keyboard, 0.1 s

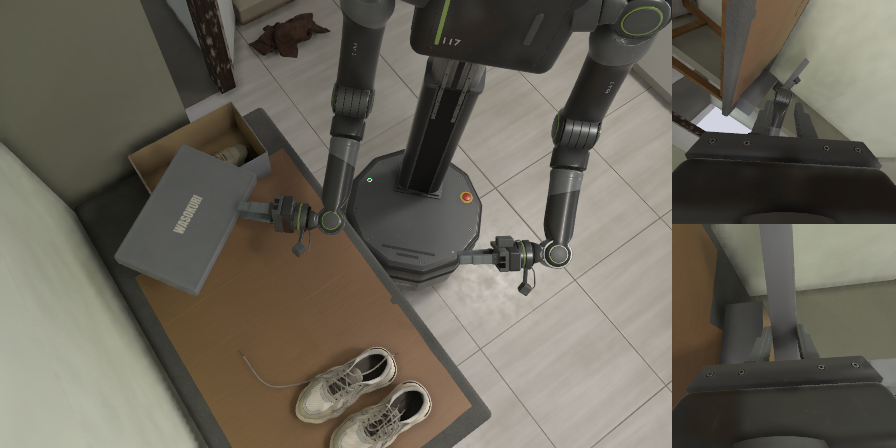R -199 1201 532, -99 -1 12, 1 -100 2, 34. L 320 1231 426, -99 12 -1, -9 -82 -56, 30. Camera 1381, 1 92 38, 100 -2 0

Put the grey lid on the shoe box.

R> a3 f4 w15 e4 l1 x6
